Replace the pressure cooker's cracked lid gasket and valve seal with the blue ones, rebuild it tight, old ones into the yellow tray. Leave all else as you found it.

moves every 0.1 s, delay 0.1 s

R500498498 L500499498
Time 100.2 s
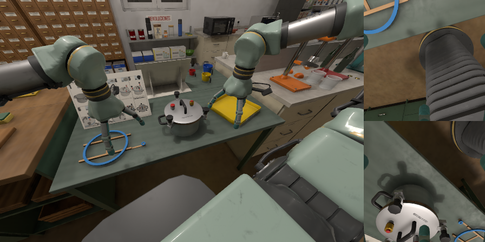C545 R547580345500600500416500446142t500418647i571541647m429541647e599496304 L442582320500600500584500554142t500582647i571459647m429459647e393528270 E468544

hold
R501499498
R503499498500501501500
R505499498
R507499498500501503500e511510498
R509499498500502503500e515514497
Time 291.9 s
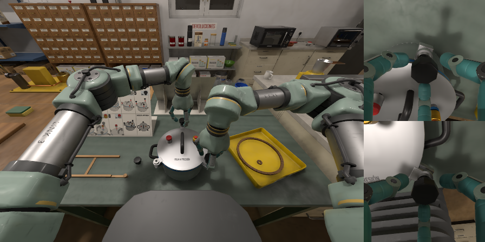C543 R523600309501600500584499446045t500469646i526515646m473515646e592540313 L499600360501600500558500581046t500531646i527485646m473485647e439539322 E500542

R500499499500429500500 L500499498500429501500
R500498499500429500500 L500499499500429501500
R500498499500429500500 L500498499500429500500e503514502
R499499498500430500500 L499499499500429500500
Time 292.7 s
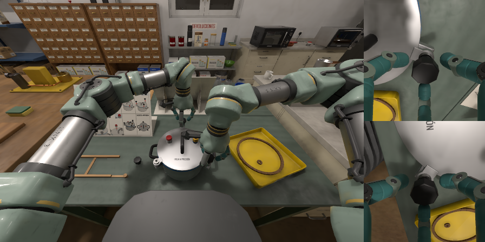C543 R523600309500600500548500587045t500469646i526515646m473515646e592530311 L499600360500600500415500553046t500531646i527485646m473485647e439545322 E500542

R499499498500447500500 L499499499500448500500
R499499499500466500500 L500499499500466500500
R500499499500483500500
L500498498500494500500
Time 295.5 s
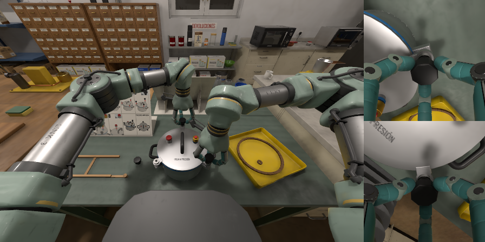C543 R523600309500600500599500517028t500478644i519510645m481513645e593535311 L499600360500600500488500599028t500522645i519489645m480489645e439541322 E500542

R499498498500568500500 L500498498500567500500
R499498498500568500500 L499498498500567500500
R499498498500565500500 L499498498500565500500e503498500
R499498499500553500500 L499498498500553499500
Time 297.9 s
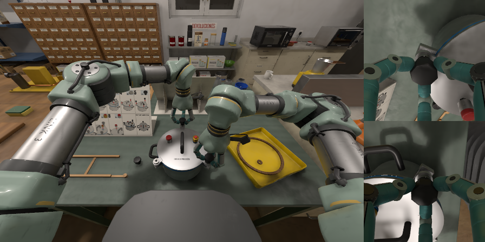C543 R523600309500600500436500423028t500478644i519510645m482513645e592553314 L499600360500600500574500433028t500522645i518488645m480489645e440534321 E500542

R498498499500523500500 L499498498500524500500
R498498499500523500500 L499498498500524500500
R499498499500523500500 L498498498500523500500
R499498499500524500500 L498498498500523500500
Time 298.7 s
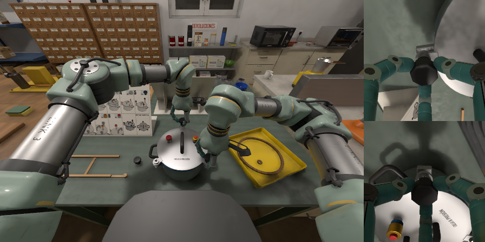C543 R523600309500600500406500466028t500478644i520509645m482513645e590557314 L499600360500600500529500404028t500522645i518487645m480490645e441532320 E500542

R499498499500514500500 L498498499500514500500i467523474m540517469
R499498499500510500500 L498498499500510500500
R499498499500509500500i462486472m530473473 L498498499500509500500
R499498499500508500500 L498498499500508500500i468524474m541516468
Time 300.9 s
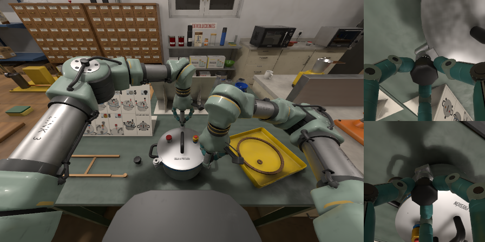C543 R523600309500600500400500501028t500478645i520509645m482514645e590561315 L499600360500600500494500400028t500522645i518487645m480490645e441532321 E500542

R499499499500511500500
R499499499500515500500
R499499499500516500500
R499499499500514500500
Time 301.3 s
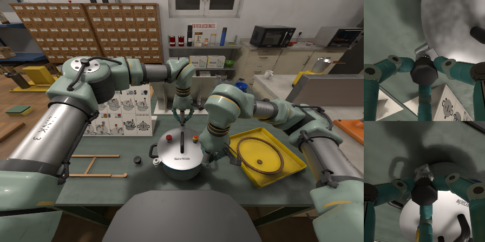C543 R523600309500600500401500514028t500478645i520509645m482513645e589562315 L499600361500600500494500400028t500522645i518487645m480490645e441532320 E500542

R499499499500496500500t501526485i459491471m528468472 L499499499500500500500t499472483i470526475m543512466
hold
hold
hold
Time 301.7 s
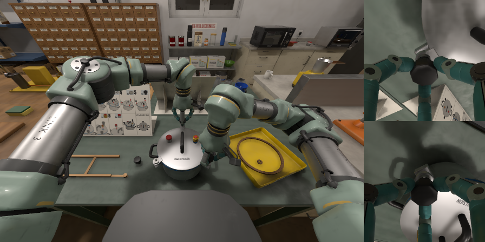C543 R523600309500600500400500510028t500478645i519510645m481512645e589562315 L499600361500600500495500400028t500522645i518487645m480489645e441532321 E500542

hold
R500495500500494500500t501514494i477492488m519484488 L499493499500495500500t500485493i482514490m526509486
R500490500500486500500t500499500i499500500m501500500 L498486498500486500500t500499500i499500500m501500500
R499482502500471500500t500498500i501501500m499500500 L495474496500470500500t500501500i501499500m499499500
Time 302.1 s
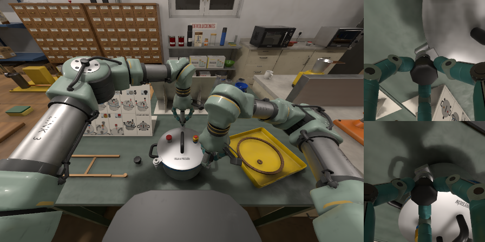C543 R523600309500600499400500506029t500477645i519510645m481512645e589561315 L499600361500600500498500400029t500522645i519487645m480489645e441532320 E500542

R498474503500457500500t500498500i502501500m498501500 L490463492500456500500t500502500i501499500m498499500
R496469504501445500500t500497499i502500499m497502499 L482461486501444500500t500503499i502499499m497499499
R496470505500439500500t500496500i504502500m495503500 L474469482500438500500t500506500i506497500m494497500
R495471507500436500500t500495501i505503501m495502501 L468481480500435500500t500506501i506498501m495497501
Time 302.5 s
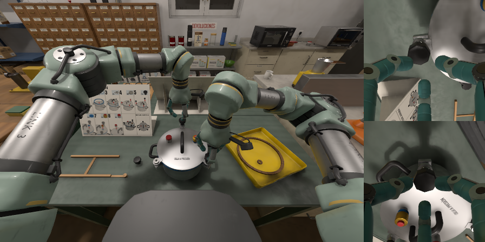C543 R523592310500600500409500458034t500474645i521512645m478513645e589552315 L496589358500600500547500412034t500525645i520486645m478487645e438526319 E500542

R495472509500435500500i505503501m496502501 L465491479500434500500t500505502i506498501m496497501
R495473509500434501500t500497501i504503501m497501501 L465500478500434500500m497498501
R495474509500434501500t500498501m498501501 L466504478500433500500t500502501
R495475509500435500500t500498501 L467508478500433500500e463515495
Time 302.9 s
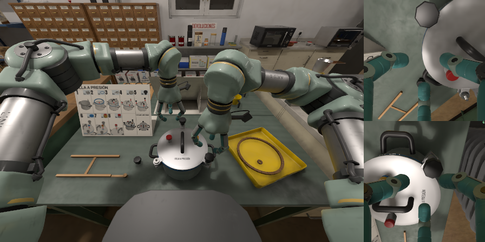C543 R522583313500600499463499407045t500470646i526515646m474515646e590539314 L485586351500600501595500468046t500531647i527484646m473484646e425523316 E500542

R495476510501435500500 L468511479500433500500t500501500
R495477511501435500500e495475495 L469514480500434500500
R495477512500434501500 L470515481500434500500
R494478512500434501500 L471517481499433500500
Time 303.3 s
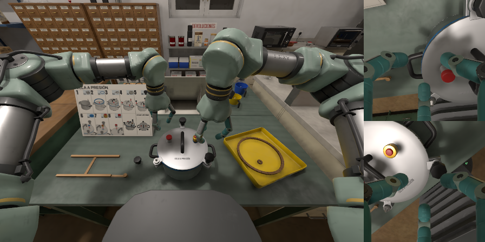C543 R520575317500600500536500407047t500468647i527516646m473516647e589528312 L474590345500600501590500543047t500532647i527484646m473484646e412528314 E500542

R494479513500434500500 L472517481500433500500
R494480514501434500500 L472519481500433500500
R493482515501434500500 L473520481500434500500
R492486517500434501500 L473521482500433500500
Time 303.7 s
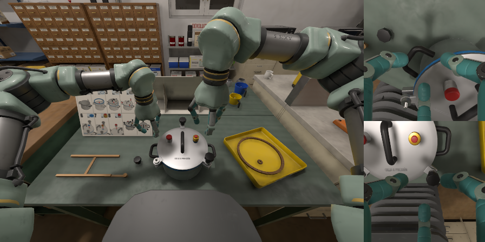C543 R518568323500600499594500467047t500468647i527516646m473516647e586518309 L463597338500600500525500597047t500532647i527484646m473484646e399537309 E500542

R492492519500435501500 L473522482500433500500
R493501519500435501500 L473524483500433500500
R493510517501434500500 L474526482500434500500
R495517513501434500500 L474528483500434500500
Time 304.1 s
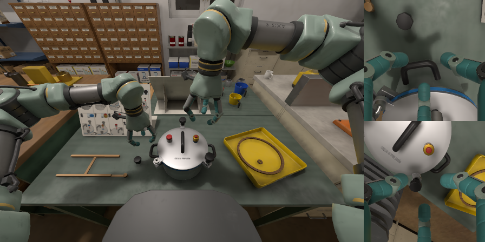C543 R515567329500600499595501531047t500468647i527516646m473516647e583515309 L455604333500600500459500591047t500532647i527484646m473484646e392544306 E500542

R496521509501434500500 L475530483500434500500
R498524506500435501500 L476532484500436500500
R498526504500434501500 L480533485500440500500
R499528503500434501500 L486529489500452500500
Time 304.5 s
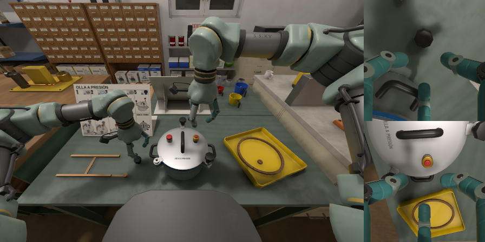C543 R514575332500600499538501592047t500468647i527516646m473516647e581517311 L446617328500600500405500531047t500532647i527484646m473484646e382558298 E500542

R499528502501435501500 L492522493500466500500
R500527501501440501500 L497512497500481500500
R501525500501446500500
R501521499500456500500
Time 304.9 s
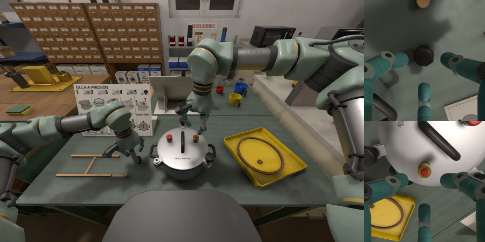C543 R513584333500600500476500597047t500468647i527516646m473516647e581520312 L444623326500600500400500501047t500532647i527484646m473484646e380564296 E500542

R501516499500466500500
R501510499500479500500
hold
hold
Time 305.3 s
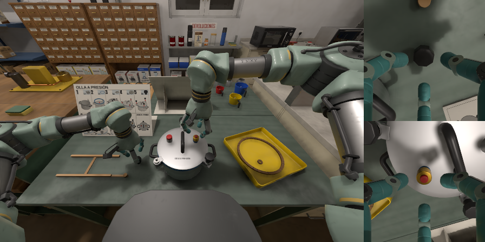C543 R513589333500600500441500581047t500468647i527516646m473516647e581523313 L444623326500600500400500500047t500532647i527484646m473484646e380564296 E500542

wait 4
R502499498 L502499499
hold
hold
L501498499
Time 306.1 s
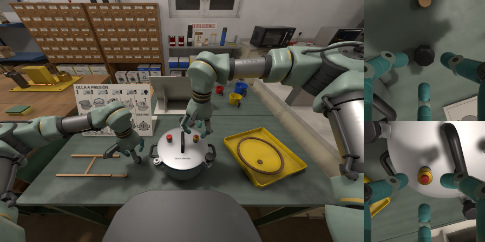C543 R514589333500600500441500581047t500468647i527516646m473516647e581523313 L444623326500600500400500500047t500532647i527484646m473484646e380564296 E500542

hold
R501499499
Rt500504500i497498500m504498500 L501499499
Rt500505500 L501503499
Ri497498500m504498500 L501508499
Rt500504499i496498499m504497499 L501516498
Rt500513495i484491494m516490493 L501522498
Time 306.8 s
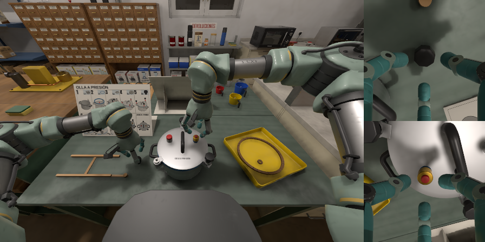C543 R514589333500600500441500581040t500473647i525514646m476514647e581523313 L444624326500600500400500500047t500532647i527484646m473484646e380564296 E500542

Rt500503499i497498499m504497499 L500522499
Rt500497501i502501501m497502501 L500518499
L500512500
Ri505503502 L501508499
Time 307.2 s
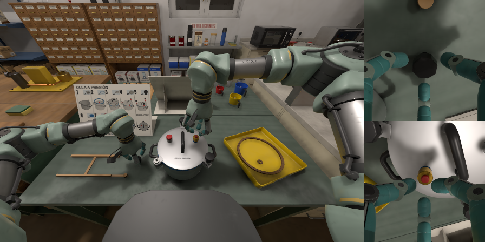C543 R514590333500600500441500581030t500476646i520511645m481511645e581523313 L444632326500600500400500500047t500532647i527484646m473484646e381569295 E500542

L501504499
hold
hold
hold
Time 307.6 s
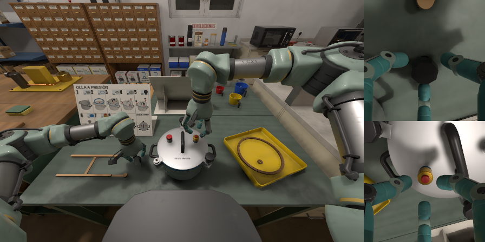C543 R514590333500600500441500581037t500473646i523513646m477513646e581523313 L444633326500600500400500500047t500532647i527484646m473484646e381570295 E500542

Lt500496500i497502500m503502500
Lt500492500i494504500m507504500
Lt500496499i495503499m505503499
Lt500498500i498501500m502501500
Lt500495500i496502500m504502500
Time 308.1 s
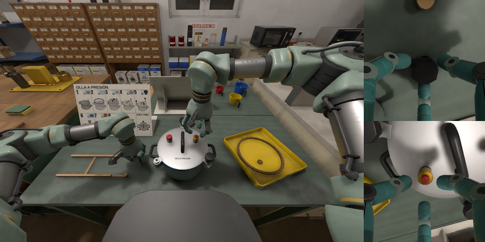C543 R514590333500600500441500581037t500473646i523513646m477513646e581523313 L444633326500600500400500500037t500526647i523486646m477487646e381570295 E500542

Lt500496501i497502501m503502501
Lt500496500
Lt500497499i497502499m503502499
Lt500492496i491506495m509506495
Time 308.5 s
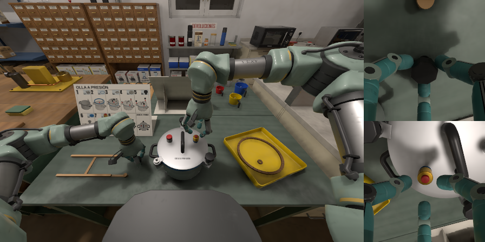C543 R514590333500600500441500581037t500473646i523513646m477513646e581523313 L444633326500600500400500500032t500524647i521488647m479488647e381570295 E500542

Lt500488494i485509491m515509491
Lt500487494i484509491m516510491
L501497499i485508493
L501493499m515509493
L502482498
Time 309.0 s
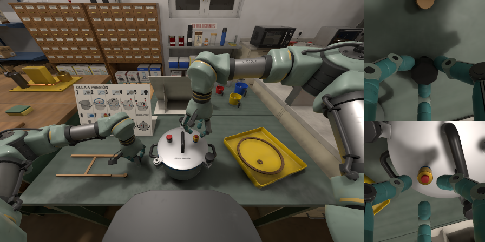C543 R514590333500600500441500581037t500473646i523513646m477513646e581523313 L444633326500600500400500500030t500523646i520488646m480488646e381570295 E500542

L503469498500498500500
L509454495500496500500
L515443491500494500500
L524438485500493500500
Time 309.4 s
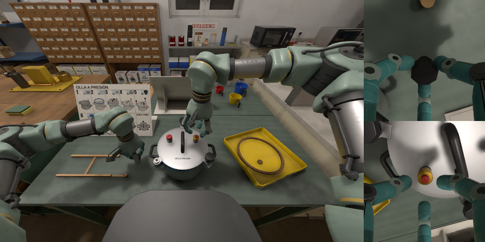C543 R514590333500600500441500581037t500473646i523513646m477513646e581523313 L445625326500600500400500498030t500523646i520488646m480488646e381566296 E500542

L531437482500492501500
L538441478499492501500
L542445476499492501500
L545451474499492500500
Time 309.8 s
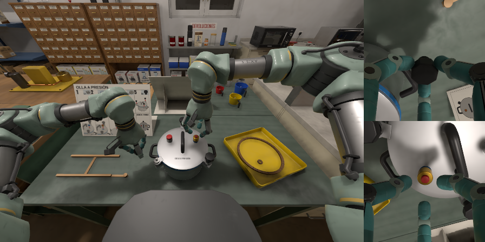C543 R514589333500600500441500581037t500473646i523513646m477513646e581523313 L456603320500600500401500488030t500523646i520488646m480488646e390554305 E500542

L546458473500493500500
L542472476500494500500
L534487480500496500500
L521502487
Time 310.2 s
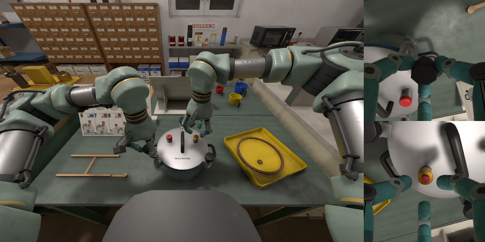C543 R514590333500600500441500581037t500473646i523513646m477513646e581523313 L470590311499600500402499480030t500523646i520488646m480488646e404548314 E500542

L510511493
L502510497
L500506499
hold
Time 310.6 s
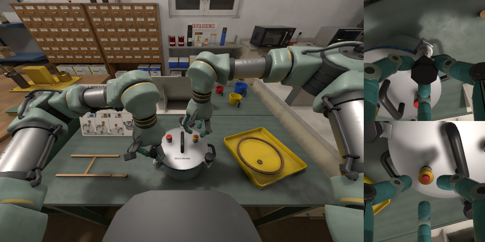C543 R514590333500600500441500581037t500473646i523513646m477513646e581523313 L474593309499600500402500479030t500523646i520488646m480488646e407551315 E500542

hold
hold
R500505499e500510504 L500502499
R499512499e500514505 L499505499
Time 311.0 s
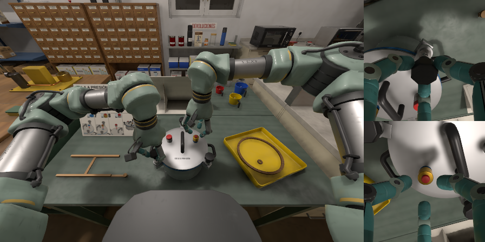C543 R514590333500600500441500581037t500473646i523513646m477513646e581523313 L474593309500600500402500479030t500523646i520488646m480488646e407551315 E500542

R499522499 L499508499
R499526499 L500508500
R499523499 L500508499
R500517499 L500507499
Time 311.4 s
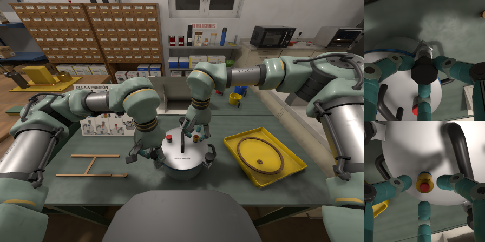C543 R513598333500600500441500581037t500473646i523513646m477513646e581529315 L474596310500600500402500479030t500523646i520488646m480488646e407553315 E500542

R500509499 L500506498
L500505499
hold
hold
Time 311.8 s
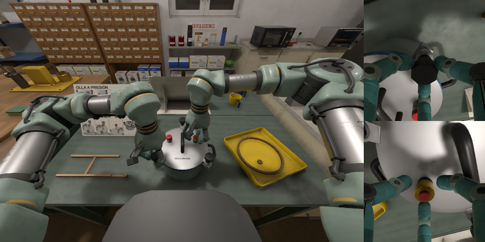C543 R513600333500600500441500581037t500473646i523513646m477513646e581531316 L474599309500600500402500479030t500522646i520488646m480488646e406555315 E500542

hold
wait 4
R499499500500502500500t500508500i494496500m506496500 L500500499500501500500
R499499499500504500500t500501500i499499500m501499500 L500500499500503500500
R499499499500507500500t500505498i493496497m507496497 L500500499500506500500
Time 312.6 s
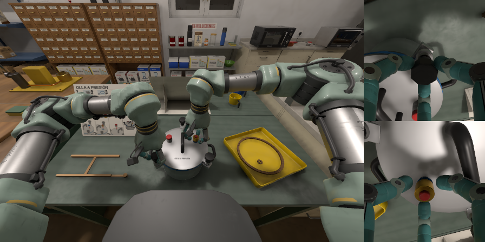C543 R513600334500600500441500581032t500477646i521512646m479512646e580531316 L474599310500600500402500480030t500522646i520488646m480488646e406555315 E500542

R500498499500511500500t500505500i496498500m504498500 L500500499500511500500i486509493m516508492
R500498499500521500500t500504501i497499501m503499501 L500500499500521500500
R501499499500532500500t500502501i499500502m497502502 L500500499500533500500
R500499499500546500500t500497500i497498501 L500500499500548500500
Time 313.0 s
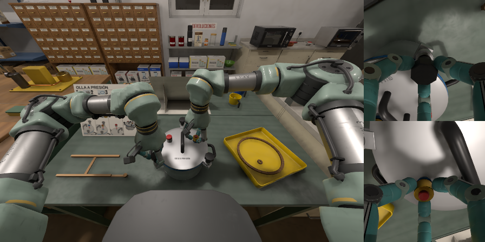C543 R513600333500600499460500592025t500480647i517510647m482511647e580532316 L474599310500600500400500500029t500522646i520488646m480488646e406553315 E500542

R500499499500557500500t500504498i496498498m505497498 L500500499500559500500
R500499499500564500500t500510496i490494494m513492494 L500500499500567500500
R501499499500566500500t500515494i485492491m518489491 L500500499500569500500
R501499499500566500500 L500500499500570500500
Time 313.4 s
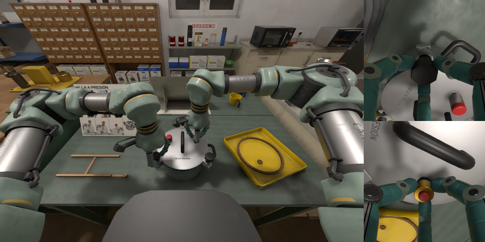C543 R513600334500600499527501596020t500482646i515508646m484511646e581535317 L474599310500600500424500565029t500522646i520488646m480488646e405547314 E500542

R500499499500567500500e501516503 L500500499500570500500
R500498499500567500500 L501500499500571500500
R500498498500567500500m513489492 L501500499500571500500
R500498498500567500500 L501500499500570500500
